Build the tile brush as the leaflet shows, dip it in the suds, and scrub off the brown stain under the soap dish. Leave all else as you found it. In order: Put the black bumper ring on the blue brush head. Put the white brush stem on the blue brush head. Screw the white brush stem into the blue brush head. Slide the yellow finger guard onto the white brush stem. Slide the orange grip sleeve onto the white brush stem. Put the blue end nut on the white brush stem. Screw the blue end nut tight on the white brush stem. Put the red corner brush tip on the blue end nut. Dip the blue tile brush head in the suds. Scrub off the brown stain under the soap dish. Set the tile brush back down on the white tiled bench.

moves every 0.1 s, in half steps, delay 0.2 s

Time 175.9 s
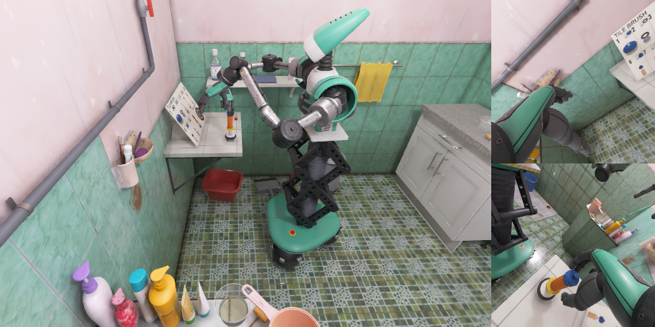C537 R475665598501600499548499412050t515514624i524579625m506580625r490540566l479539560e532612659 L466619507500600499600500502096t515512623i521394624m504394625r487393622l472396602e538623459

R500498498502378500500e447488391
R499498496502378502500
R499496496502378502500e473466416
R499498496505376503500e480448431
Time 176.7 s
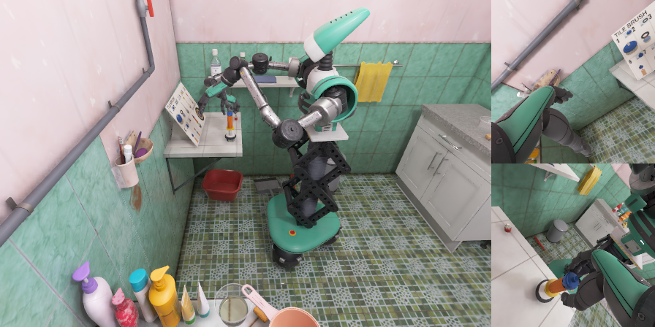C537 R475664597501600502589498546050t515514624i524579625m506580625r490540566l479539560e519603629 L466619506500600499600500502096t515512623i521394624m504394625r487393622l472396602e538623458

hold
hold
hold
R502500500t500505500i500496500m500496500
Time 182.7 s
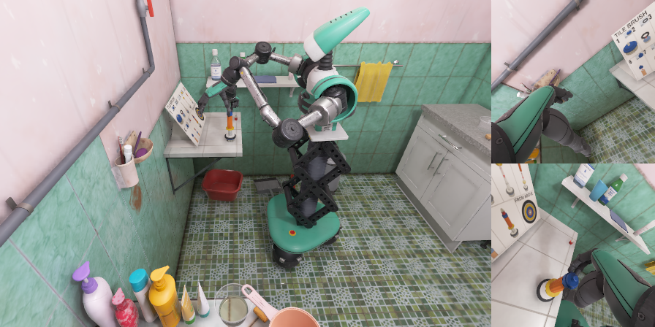C537 R475666597498600501475499597034t516522624i524571625m506571625r490543556l478542551e524588637 L466619507500600499600500502096t515512623i521394624m504394625r487393622l472396602e538622458

R502496500500378502500r500499503l501497504e552476585
R502498502500380502500i500505500r500498506l501499504e558512602
R502498502500380500500t499499500r500500504e566538612
R501498506500380500500r500500504l500500502
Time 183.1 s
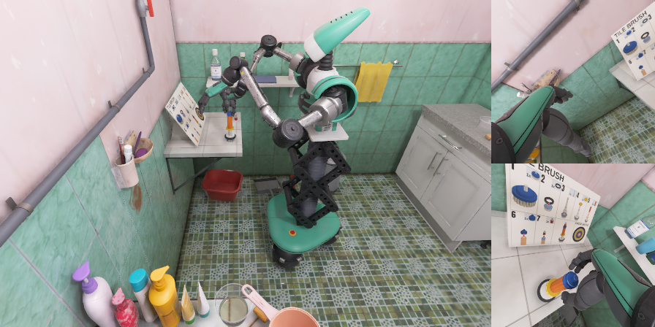C537 R476665596498600500416499554049t516515624i524578625m506579625r490541560l478539555e533584654 L466619507500600500600500502096t515512623i521394624m504394625r487393622l472396602e538622458

R499498506500380502500r500500502l500500502
R499498504498394502500r500500502
R501500504498410502500r500500502l501500502
R499500504498420500500
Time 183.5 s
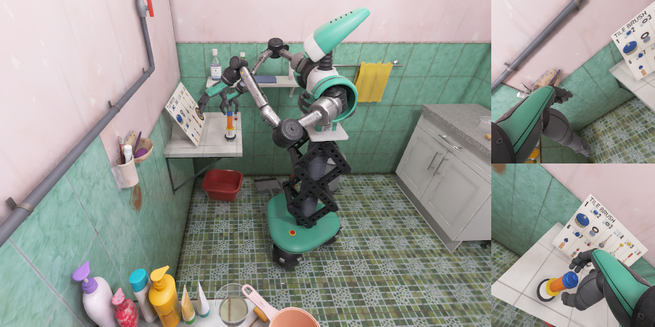C537 R476665596500600500403500475049t515515624i524579625m506579625r490541564l478540557e546591671 L466619507500600499600500502096t515512623i521394624m504394625r487393622l472396602e538622458

R498500502498424500500r500499501
R497498503498426500500r500499501l500500501e503542512
R497498505498428498500e495560507 Le500502500
R498500509500422498500e485572499
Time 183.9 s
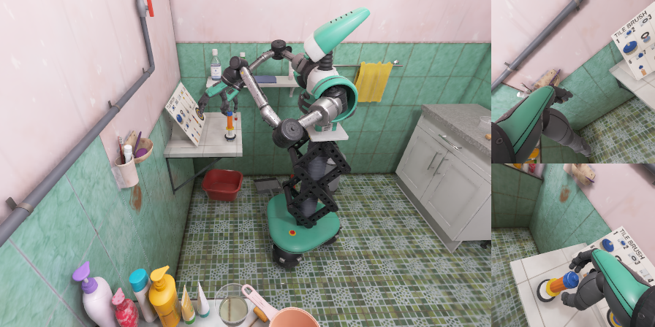C537 R476665596499600499431499428049t515515624i524579625m506579625r490540566l479540559e549596674 L466619507500600499600500502096t515512623i521394624m504394625r487393622l472396602e538622458

R499502506500412498500e470568484
R500502502500400498500
R500500500500390498500
R500498498498382500500
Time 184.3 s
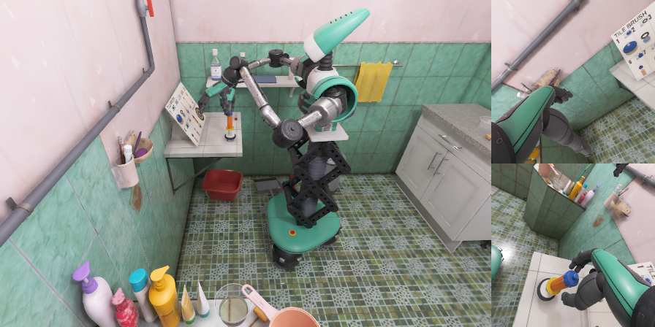C537 R476666597501600499484500401049t515515624i524579625m506579625r490540566l478540559e544608671 L466619507500600499600500502096t515512623i521394624m504394625r487393622l472396602e538623458

R500500498500378498500e422510407
R500502498500378498500
R500500498502378500500e432488390
R502502498502378500500
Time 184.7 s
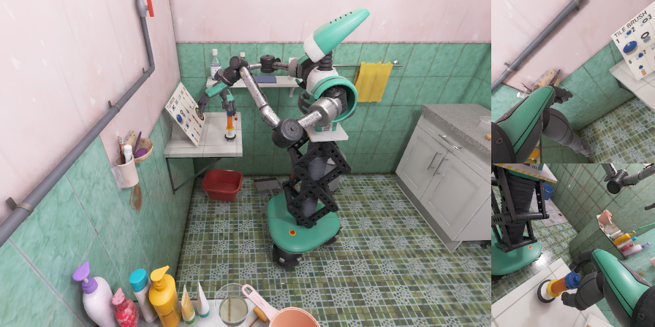C537 R476665597502600499570498429049t515515624i524579625m506579625r490540566l478540559e529611655 L466619507500600499600500502096t515512623i521394624m504394625r487393622l472396602e538622458

R500496498502376502500
R500498498502376502500e468478415
R499498496502378502500e480456431
R500496498504388501500e489448449
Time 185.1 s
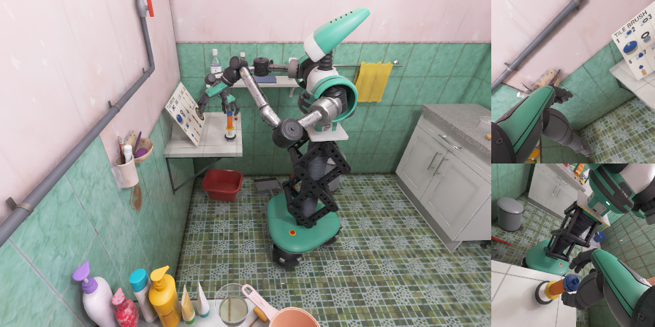C537 R476665597501600500600499507049t515515624i524579625m506579625r490540566l478540559e520609636 L466619507500600499600500502096t515512623i521394624m504394625r487393622l472396602e538622458

R500496500504430501500
R498496502504472501500
hold
hold
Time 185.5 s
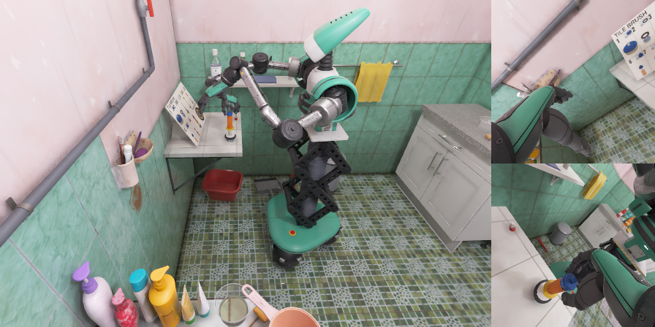C537 R476665597501600502589498546049t515515624i524579625m506579625r490540566l478540559e519603630 L466619506500600499600500502096t515512623i521394624m504394625r487393622l472396602e538622458

R500500500
hold
hold
hold
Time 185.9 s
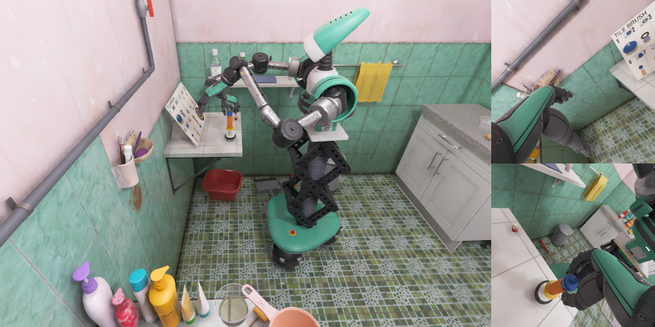C537 R476665597501600502589498546049t515515624i524579625m506579625r490540566l478540559e519603629 L466619507500600499600500502096t515512623i521394624m504394625r487393622l472396602e538622458

Rt500501500
Rt500506500i500494500m500494500
R500500498t500511500i500489500m500489500
Rt501511499i499495500m500496499r500500499l501500499
R500498498t501500500i500500501m500499500r501500500l501500500
Rt500498500i500497500m500497500r501500500
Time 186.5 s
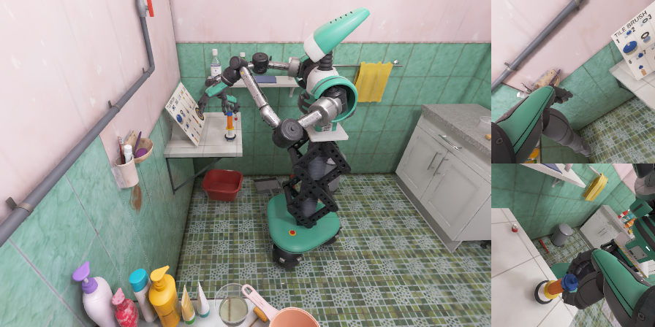C537 R475665597501600502589498546035t515522624i524571625m506571625r490540566l478540559e519603629 L466619507500600499600500502096t515512623i521394624m504394625r487393622l472396602e538622458

Rt501511498i500493499m500493499r500500499
Rt502530491i498485496m500486496r499500497l500500498
Rt505544481i497479493m499480492
Rt504538484i498481494m499482492r500500497l500500497
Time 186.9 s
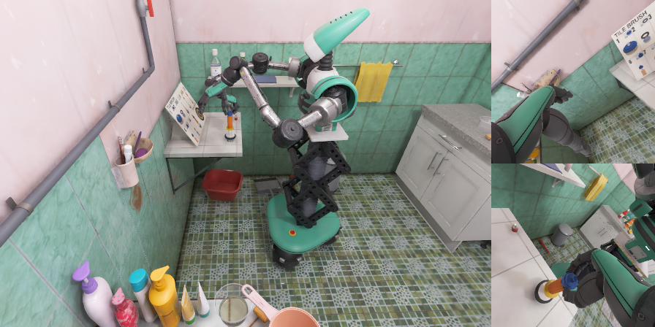C537 R475665596501600502589498546030t516524624i524569625m506569625r490540565l479539559e519603629 L466619507500600499600500502096t515512623i521394624m504394625r487393622l472396602e538622458

Rt503534486m499482493r500500497
Rt503529489i498484495m500485494l501501498
Rt502523493i498487497m500488496r500500497l501501498
Rt501516496i498491498m501492498l500501498
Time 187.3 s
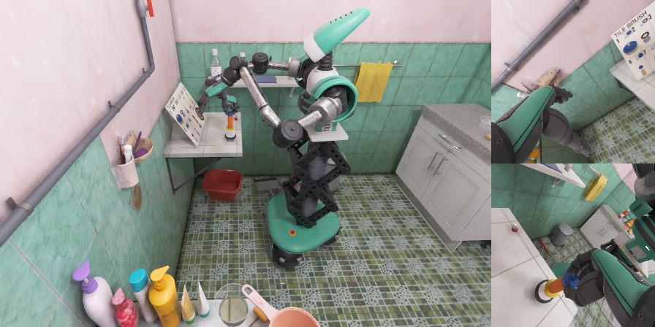C537 R475665596501600502589498546026t515527624i525568625m505568625r490540562l479540556e519603629 L466619507500600499600500502096t515512623i521394624m504394625r487393622l472396602e538622458

R500502500t500509498i499494499m501495499r500501497l500500498
R500508500t500506498i499496499m501497499r500501497l500500498
R500510500500526500500t500505499i499497499m500498499l500501498
R500508502500570500500t500507499i499496499m500496499r500501499e504514516
